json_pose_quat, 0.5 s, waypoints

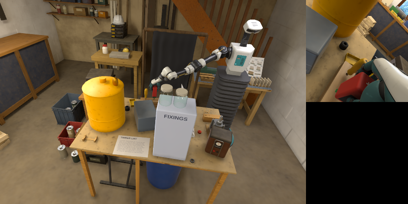R 440 -778 183, 0 0 -100, 27 -96 0, 38, tips 15 20 124, 21 72 125, 4 73 125, -12 69 122, -27 71 109. Base. Camera 1838 -522 1038, -80 -15 -57, -22 97 5
{"arm": {"position": [0.440, -0.778, 0.183], "rotation": [0.002, 0.991, 0.134, -0.002], "gripper": 0.038, "thumb": [0.015, 0.020, 0.124], "index": [0.021, 0.072, 0.125], "middle": [0.004, 0.073, 0.125], "ring": [-0.012, 0.069, 0.122], "little": [-0.027, 0.071, 0.109]}, "base": [0.000, 0.000, 0.000]}

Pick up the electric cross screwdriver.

{"arm": {"position": [0.440, -0.778, 0.212], "rotation": [-0.001, 0.991, 0.133, 0.000], "gripper": 0.021, "thumb": [0.019, 0.060, 0.109], "index": [0.021, 0.048, 0.118], "middle": [0.004, 0.059, 0.121], "ring": [-0.012, 0.062, 0.120], "little": [-0.027, 0.068, 0.109]}}
